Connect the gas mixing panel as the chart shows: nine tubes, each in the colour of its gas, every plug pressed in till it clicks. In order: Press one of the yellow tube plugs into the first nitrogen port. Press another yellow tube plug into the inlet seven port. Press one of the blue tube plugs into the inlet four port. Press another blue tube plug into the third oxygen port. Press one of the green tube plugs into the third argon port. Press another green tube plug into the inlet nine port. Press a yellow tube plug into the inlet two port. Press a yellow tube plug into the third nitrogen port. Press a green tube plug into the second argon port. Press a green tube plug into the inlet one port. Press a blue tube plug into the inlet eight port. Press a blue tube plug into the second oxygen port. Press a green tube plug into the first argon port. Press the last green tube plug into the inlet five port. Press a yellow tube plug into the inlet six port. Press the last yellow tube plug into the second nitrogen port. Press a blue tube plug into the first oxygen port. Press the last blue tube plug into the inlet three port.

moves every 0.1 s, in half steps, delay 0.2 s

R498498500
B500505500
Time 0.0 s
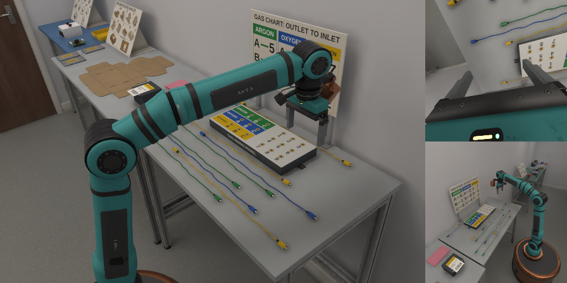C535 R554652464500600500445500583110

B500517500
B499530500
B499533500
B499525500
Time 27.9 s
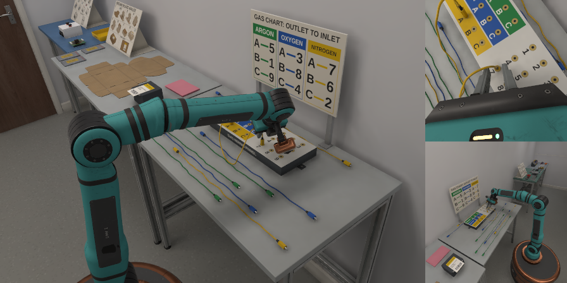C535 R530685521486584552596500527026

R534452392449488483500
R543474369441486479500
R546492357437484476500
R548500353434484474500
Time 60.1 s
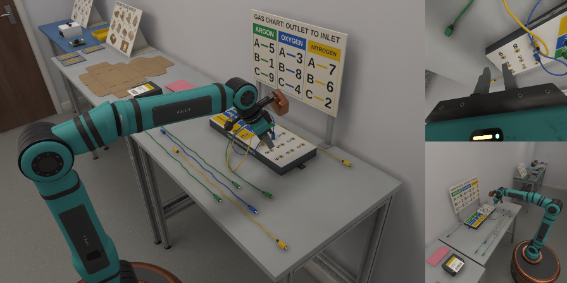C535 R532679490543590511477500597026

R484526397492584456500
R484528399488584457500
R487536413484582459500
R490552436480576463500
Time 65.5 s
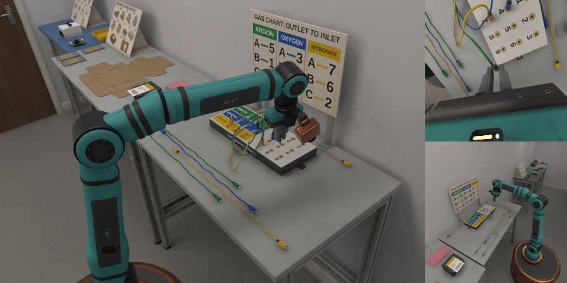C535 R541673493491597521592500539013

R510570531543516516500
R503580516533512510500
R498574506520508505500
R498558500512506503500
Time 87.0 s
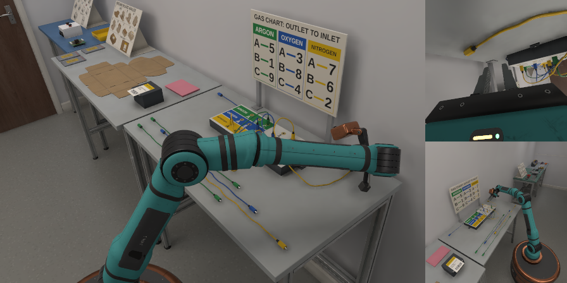C535 R593696490480557580403500476026

R504490498494522498500
R510480493488544499500
R513468489480568499500
R517462485476582499500
R519462485474590501500
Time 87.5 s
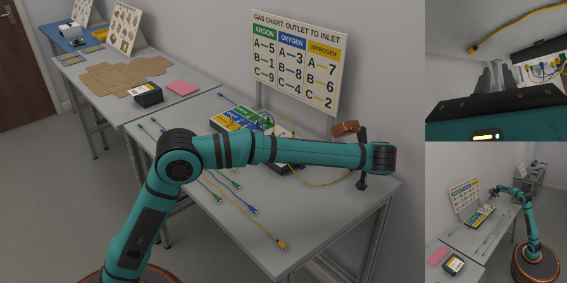C535 R595694489491560579401500490026

R521460483476592503500
R521460481476592507500
R521460481478592509500
R521460481479592513500
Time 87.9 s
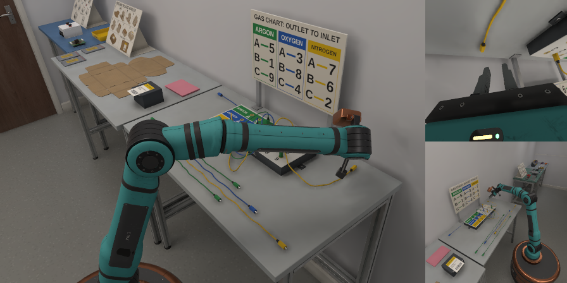C535 R598689487526571565408499538026

R519462483481592515500
R517466483483592517500
R515470485485592519500
R515474485489592519500
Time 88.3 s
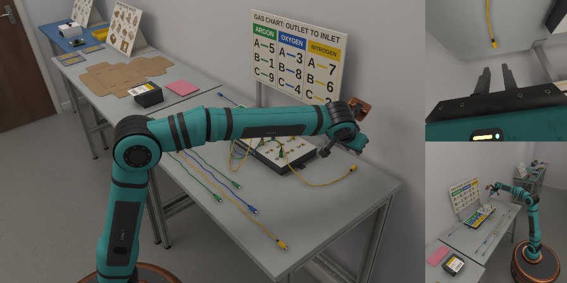C535 R602683484545581537439498579026

R513478485491592521500
R511482487493592522500
R507486490497592524500
R506492492501594526500
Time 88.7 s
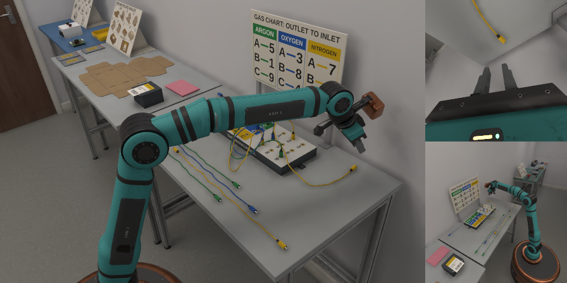C535 R604680481546588508486499599026

R504498494503594524500
R500502498507592524500
R498508500509592524500
R496512502513592521500
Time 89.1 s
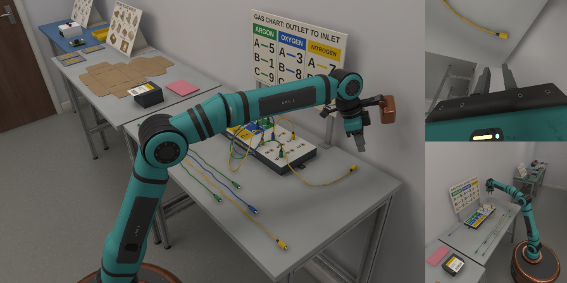C535 R605679480532594488538499592026

R494518506517592519500
R493524510519592517500
R489530513521592515500
R489534515523592511500
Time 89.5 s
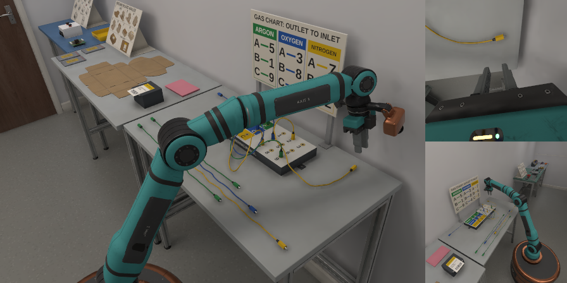C535 R605682481513598485580499560026

R487534517525590509500
R487534517526590505500
R489536519526590501500
R489536519526590497500
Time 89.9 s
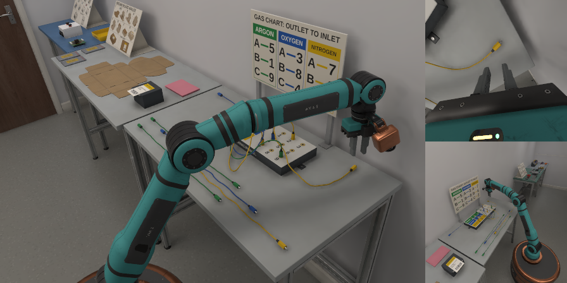C535 R604688483501600495599499512026

R489534521524590495500
R501530526524588493500
R518524529521582489500
R526516527517566489500
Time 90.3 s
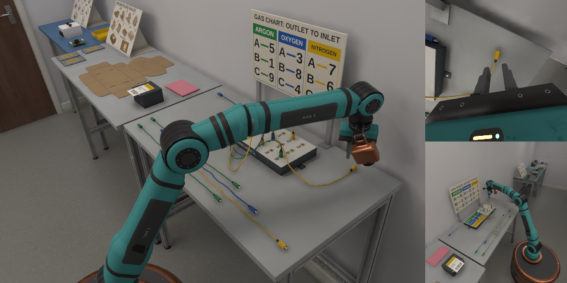C535 R602694486504600508592499460026

R521510523512550491500
R513504513506530494500
hold
hold
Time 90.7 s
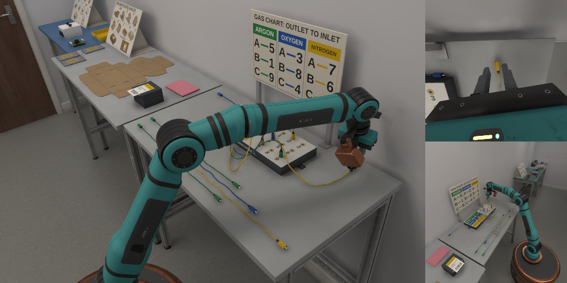C535 R606697490514598514571500429026

hold
hold
R500504504511500489500
R502514506521502479500
R502532504523502477500
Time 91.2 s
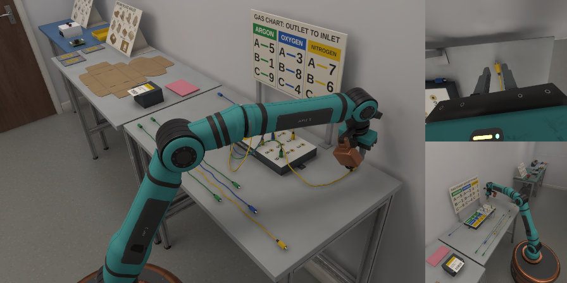C535 R607698491516598514568500427026

R500544502517502481500
R498550500
R498542500
R496524500
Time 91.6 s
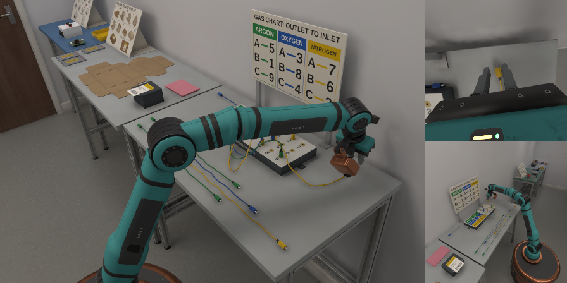C535 R608702492526594524567500426026

hold
R498500500
R498496500500500500474
hold
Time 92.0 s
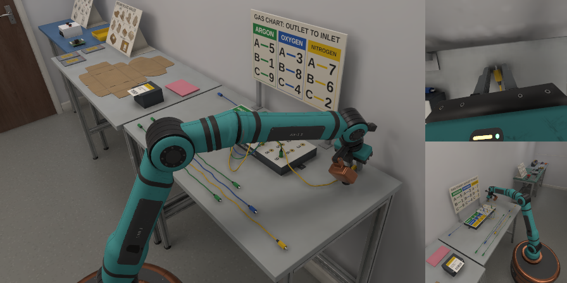C535 R608708492528593525567500426026

hold
hold
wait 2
R485488483500492500500
R472482462500482500500
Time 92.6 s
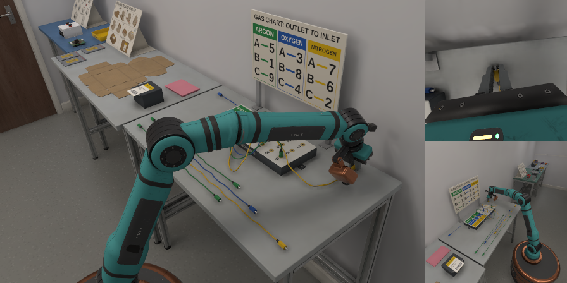C535 R608708492528593525567500426013

R456482434500468500500
R445488417500460500500
R439496407500454500500
R434496404500452500500
